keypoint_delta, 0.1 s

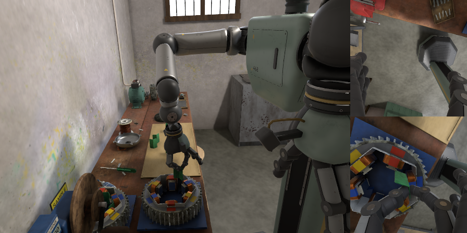R -2 509 733, 10 99 8, 86 -13 49, 0, tips 0 -6 143, 23 78 145, 0 6 146, -23 78 145. L 187 249 266, 0 100 0, -16 0 99, 126, tips 0 76 145, 23 -74 147, 0 -74 147, -23 -74 147. Base. Camera 649, -2 38 93, 100 4 0

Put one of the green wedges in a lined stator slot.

R500507500t500528480i500500500m500456463r500500500 L500500500500500500500500500 B500500500
